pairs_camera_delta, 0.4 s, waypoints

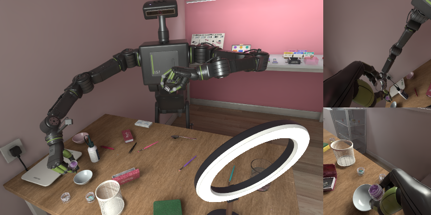R -361 264 795, 53 75 39, -7 50 -86, 4, tips 15 28 124, 18 47 123, 6 46 60, -10 44 56, -22 42 50. L 26 -82 805, -62 71 34, 77 64 7, 20, tips 15 -30 124, 24 -68 125, 5 -63 124, -10 -43 56, -22 -42 51. Base. Camera 621, -8 -89 -45

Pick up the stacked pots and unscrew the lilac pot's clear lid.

R: position x=+0 y=+11 z=+5 rotation rx=+0.9 ry=-1.8 rz=+3.4 grip=-4 thumb thumb_x=+1 thumb_y=+26 thumb_z=-8 index index_x=+4 index_y=-19 index_z=-10 middle middle_x=+0 middle_y=-1 middle_z=+2 ring ring_x=+0 ring_y=+0 ring_z=+0 little little_x=+0 little_y=+0 little_z=+0 | L: position x=+0 y=+0 z=+0 rotation rx=+0.0 ry=+0.0 rz=+0.1 grip=-15 thumb thumb_x=+5 thumb_y=-33 thumb_z=-15 index index_x=-3 index_y=+22 index_z=-8 middle middle_x=+0 middle_y=+12 middle_z=-5 ring ring_x=+0 ring_y=+0 ring_z=+0 little little_x=+1 little_y=+1 little_z=+0 | base forward=+0 left=+0 turn_left=+0.0
